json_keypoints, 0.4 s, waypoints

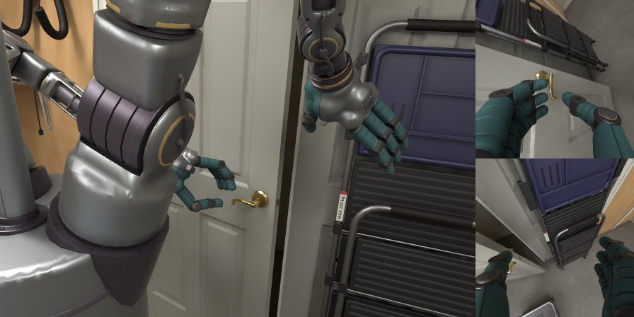R 508 -494 1269, 66 -24 -71, -42 -91 -8, 202, tips 0 -119 232, 37 117 234, 0 116 235, -37 116 235. L 579 -118 1009, 49 -66 -57, -64 17 -75, 33, tips 0 32 232, 37 -29 234, 0 -29 234, -37 -29 234. Camera -371 -473 1515, 89 28 -35, 32 -95 4
{"right": {"points": [428.1, -465.6, 1354.8, 553.5, -393.6, 1278.8, 461.5, -594.4, 1260.1], "thumb": [0.0, -119.3, 232.0], "index": [36.8, 117.2, 234.2], "middle": [0.0, 116.4, 234.7], "ring": [-36.8, 116.4, 234.7]}, "left": {"points": [520.0, -38.6, 1077.0, 561.7, -113.5, 988.9, 595.5, -122.7, 1028.6], "thumb": [0.0, 32.4, 232.0], "index": [36.8, -28.8, 234.1], "middle": [0.0, -28.8, 234.1], "ring": [-36.8, -28.8, 234.1]}}

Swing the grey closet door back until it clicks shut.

{"right": {"points": [428.7, -465.6, 1354.6, 554.1, -393.6, 1278.6, 462.2, -594.4, 1260.0], "thumb": [0.0, -119.0, 232.1], "index": [36.9, 117.2, 234.1], "middle": [0.0, 116.3, 234.7], "ring": [-36.8, 116.3, 234.7]}, "left": {"points": [555.5, -74.0, 1053.0, 598.2, -148.2, 964.8, 632.0, -157.0, 1004.4], "thumb": [0.0, 31.6, 231.5], "index": [36.9, -28.0, 234.7], "middle": [0.0, -28.0, 234.7], "ring": [-36.9, -28.0, 234.7]}}
